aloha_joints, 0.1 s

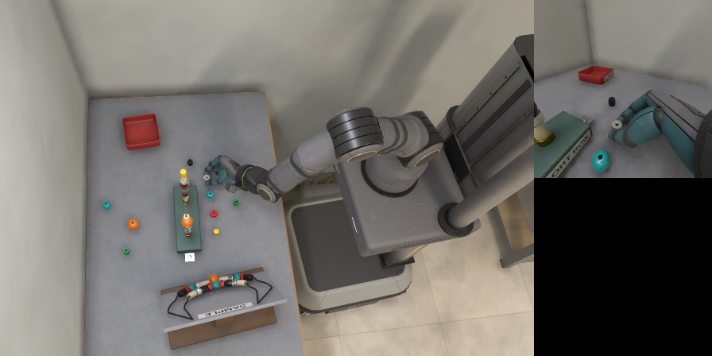R joints -16 45 -15 123 59 -38 50, 503 -103 771, 67 0 -74, 0 -100 0, 7, tips 14 25 104, 14 51 106, 6 38 53. Torso joints 510. Base. Camera 603 432 1959, -19 -38 -90, -97 22 11
[-0.272, 0.785, -0.261, 2.153, 1.024, -0.661, 0.872, 0.09, 0.014, 0.025, 0.104, 0.014, 0.051, 0.106, 0.006, 0.038, 0.053, 0.510, 0.000, 0.000, 0.000]

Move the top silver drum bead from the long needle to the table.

[-0.270, 0.787, -0.262, 2.151, 1.023, -0.658, 0.870, 0.13, 0.014, 0.022, 0.104, 0.014, 0.054, 0.106, 0.006, 0.038, 0.052, 0.510, 0.000, 0.000, 0.000]
